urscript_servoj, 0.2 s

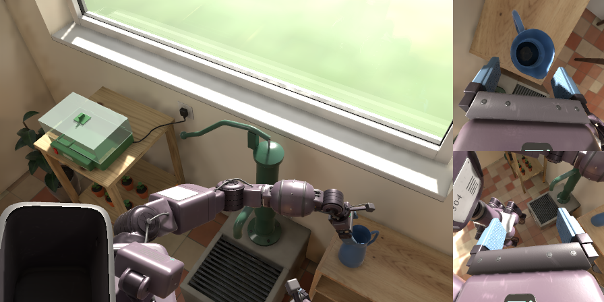R joints 75 42 -9 125 -65 89 -21, 499 -64 1147, -32 78 -54, 92 39 2, 94. L joints 74 41 -32 64 -125 65 -3, 887 232 818, 46 -22 -86, -46 -89 -1, 94. Torso joints 138. Camera 352 -381 2127, 11 63 -77, 98 -22 -5
servoj([1.3015, 0.7400, -0.1612, 2.1749, -1.1287, 1.5473, -0.3674]) # right
rq_move(0) # right
servoj([1.2872, 0.7123, -0.5511, 1.1152, -2.1841, 1.1356, -0.0562]) # left
rq_move(0) # left
set_torso([0.138])

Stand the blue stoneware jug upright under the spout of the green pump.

servoj([1.3163, 0.6453, -0.5722, 0.9712, -2.1909, 1.0589, -0.1148]) # left
